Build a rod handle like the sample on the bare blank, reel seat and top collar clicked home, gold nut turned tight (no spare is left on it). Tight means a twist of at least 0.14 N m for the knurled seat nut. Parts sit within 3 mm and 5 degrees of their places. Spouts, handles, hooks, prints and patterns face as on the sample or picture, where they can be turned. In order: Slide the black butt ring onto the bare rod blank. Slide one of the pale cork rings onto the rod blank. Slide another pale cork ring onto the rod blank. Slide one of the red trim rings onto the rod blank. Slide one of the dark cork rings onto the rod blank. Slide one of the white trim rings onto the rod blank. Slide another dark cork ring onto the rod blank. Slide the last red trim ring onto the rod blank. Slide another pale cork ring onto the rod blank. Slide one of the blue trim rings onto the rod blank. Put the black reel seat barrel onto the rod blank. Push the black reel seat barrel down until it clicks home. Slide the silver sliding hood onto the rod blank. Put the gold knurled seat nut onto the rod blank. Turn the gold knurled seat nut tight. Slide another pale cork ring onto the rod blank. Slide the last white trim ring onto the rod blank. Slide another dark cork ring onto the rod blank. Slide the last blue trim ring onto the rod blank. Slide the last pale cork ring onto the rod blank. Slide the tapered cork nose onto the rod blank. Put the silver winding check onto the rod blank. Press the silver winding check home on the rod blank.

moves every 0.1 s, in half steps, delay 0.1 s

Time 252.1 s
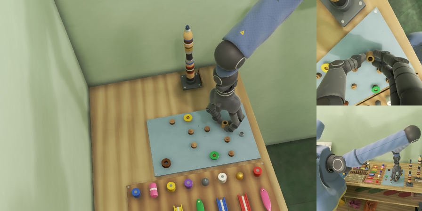C552 R526798451501600499582498443015t500481676i515519678m485518678e605649490

R502478499
R503474500
R502466503
R502458506
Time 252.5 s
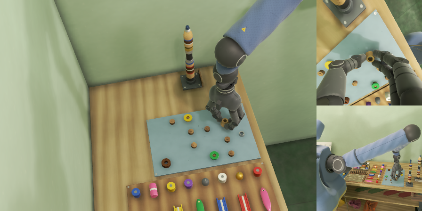C552 R526795451501600499582499443015t500481676i515519678m485518678e607647490

R503444513
R503430520
R504412528
R506402533
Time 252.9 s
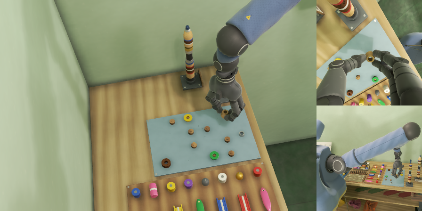C552 R526781455501600499582499443015t500481676i515519678m485518678e617640490

R506396533
R507396535
R506396536502500499500
R504398535
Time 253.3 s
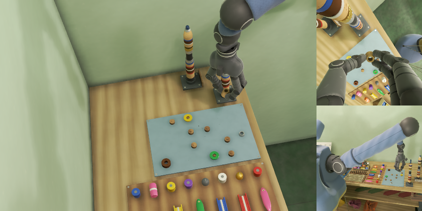C552 R527762462501600499582499443015t500481676i515519678m485518678e625633487

R504396535
R506396536
R507398538503500500500
R508402542e521452466
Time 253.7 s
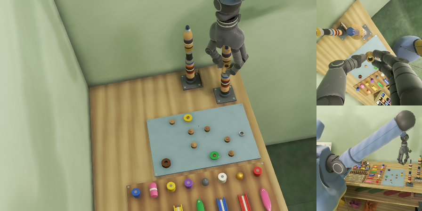C552 R528740470501600499582499443015t500481676i515519678m485518678e633622482

R508422555
R511448565
R509478557
R507496538
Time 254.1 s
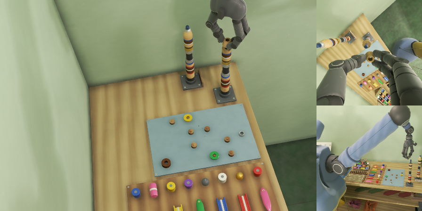C552 R530723484500600500582500443015t500481676i515519678m485518678e638614476

R504500518
hold
hold
hold
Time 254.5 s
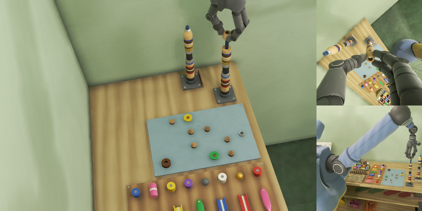C552 R530723487500600500582500443015t500481676i515519678m485518678e638614476

R502508499
R502518499
R502522499
R503522498
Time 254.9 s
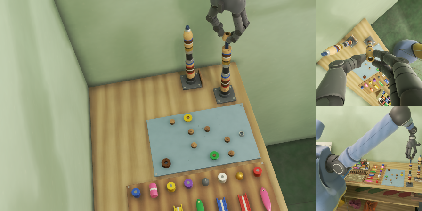C552 R530726487501600500582500443015t500481676i515519678m485518678e638616477

R503532498
R503546498
R502548499
R500538497t500505498i500497499m500496499
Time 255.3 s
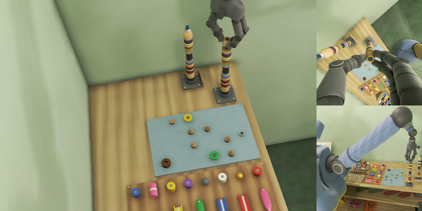C552 R530732487500600500582500443015t500481676i515518678m485518678e637619479

R502522496t500501500i500499500m500498500
Rt500499500i500501500m500501500
Rt500498500i500502500m500502500
Rt500497500i500504500m500504500
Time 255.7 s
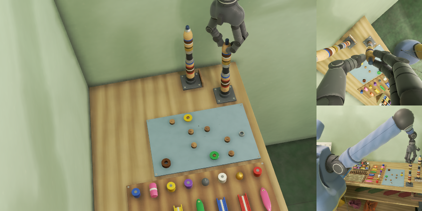C552 R530737487501600500582500443016t500480676i515519678m485518678e636621481

Rt500496500i500504500m500504500
Rt500490500i500510500m500510500
Ri500510500m500510500
Rt500494500i500506500m500507500
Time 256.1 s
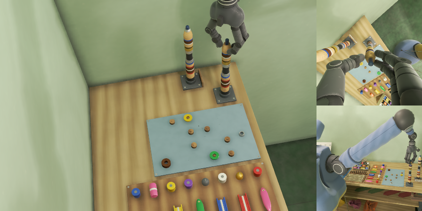C552 R530738487501600500582500443032t500472677i515527678m485526678e636622481

Rt500499500i500501500m500502500
Rm500499500
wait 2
Rt500499500
Rt500491503i500508503m500509503
Rt500471506i500528505m500528505
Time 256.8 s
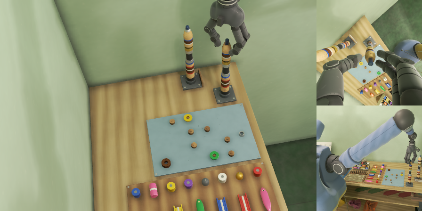C552 R530738487501600500582500443041t500467677i515531679m485531679e636622481

Rt500452503i500545503m500545503
Rt500453498i500546498m500546498
Rt500464494i500535495m500535495
Ri500520496m500520496
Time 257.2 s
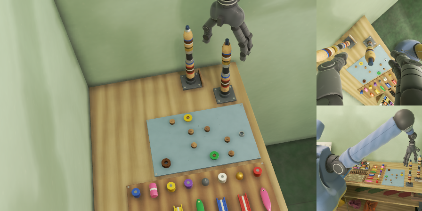C552 R530738487501600500582500443134t500420680i515576682m485576682e636622481

Rm500510497
hold
R503494498t500500499
R502476496t500501500
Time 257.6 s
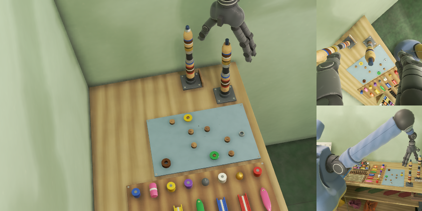C552 R530738487501600500582500443152t500407677i515591678m485591678e636621481

R496460488
R481472456
R470504427t500505500i500496499m500495500
R481542418t500512500i500488499m500487500
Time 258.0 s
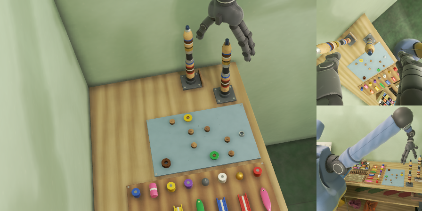C552 R526734479501600501582500443152t500409677i515589679m485590678e633619479

R502570422m500488500
R520584431t500510500i500489500m500488500
R529586437t500508500i500488500m500488500
R529586437i500488500m500488500
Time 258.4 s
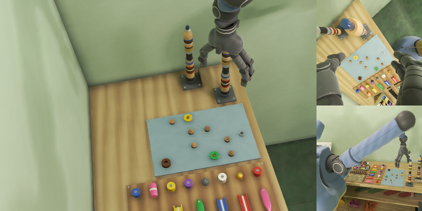C552 R528749466501600501582500443131t500422677i515576678m485575678e630624483

R528586435497500500500t500506500i500488500m500488500
R526588436t500506500i500488500m500488500
R527588438t500507499i500488500m500488500
R529586439t500508499i500488500m500488500
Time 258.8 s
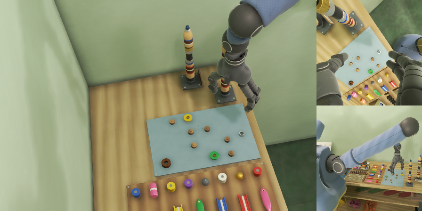C552 R534771451501600500582499443105t500431677i515559678m485558678e623637489

R529586439t500509500i500488500m500488500e461546515
R522584447t500509500i500488496m500488495
R518578458t500510500i500488491m500488490
R513560474t500510500i500487484m500487483
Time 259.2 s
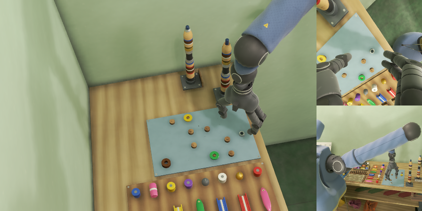C552 R538788441501600500582499443083t500440677i515546676m485545676e616643491

R507538489t500510500i500488486m500489487
R503516495t500512493i500489491m500490492
Rt500512488i500490496m500490497
Rt500512484i500494499m500494499
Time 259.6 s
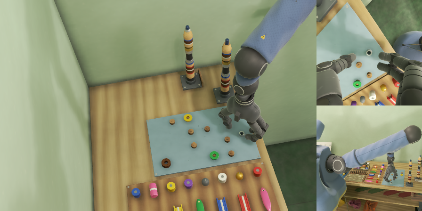C552 R539796439501600500582499443054t500454673i515531661m485531661e611649492

Rt500512488i500495500m500494500
Rt500509493i500496500
Rt500507498i500497500
Rt500505500
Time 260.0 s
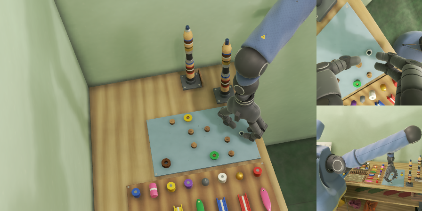C552 R539796438501600499582499443032t500469659i515524660m485524660e611649492

Rt500505500
Rt500504499m500499499
Rt500505498i500498499m500497498
R502500499t500500499i500499500m500499500
